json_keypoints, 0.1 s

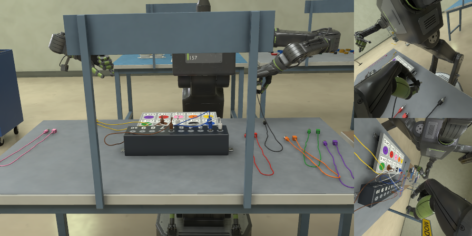R 396 -368 271, 65 57 -51, -65 76 1, 13, tips 15 27 124, 15 66 125, 6 43 74, -10 40 66, -22 39 59. L 219 224 163, -26 -9 -96, 35 92 -18, 3, tips 16 -34 124, 16 -59 125, 6 -45 62, -11 -43 56, -22 -41 51. Base. Camera 1724 -40 530, -95 -5 -31, -5 100 -2
{"right": {"points": [317.7, -435.6, 332.0, 406.4, -380.0, 271.0, 385.0, -355.1, 271.4], "thumb": [15.1, 27.1, 124.4], "index": [15.3, 66.5, 125.1], "middle": [6.5, 43.5, 74.4], "ring": [-9.6, 39.9, 66.5], "little": [-21.7, 39.1, 59.2]}, "left": {"points": [249.6, 235.3, 278.1, 222.9, 234.7, 160.6, 215.0, 213.9, 164.7], "thumb": [16.2, -34.4, 124.2], "index": [16.5, -58.9, 125.0], "middle": [6.4, -45.1, 62.5], "ring": [-10.5, -43.1, 55.8], "little": [-21.9, -41.5, 50.6]}, "base": [0.0, 0.0, 0.000]}

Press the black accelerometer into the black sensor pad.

{"right": {"points": [318.1, -435.5, 331.9, 406.7, -379.9, 270.9, 385.3, -355.0, 271.3], "thumb": [15.1, 27.4, 124.3], "index": [15.1, 66.1, 125.1], "middle": [6.3, 43.7, 73.9], "ring": [-9.5, 39.9, 66.5], "little": [-21.5, 39.1, 59.3]}, "left": {"points": [249.2, 198.5, 301.9, 242.1, 183.6, 182.6, 232.4, 166.7, 187.0], "thumb": [18.2, -56.9, 115.7], "index": [19.8, -37.3, 116.0], "middle": [6.3, -45.1, 62.4], "ring": [-10.8, -43.6, 55.6], "little": [-21.3, -41.0, 51.5]}}
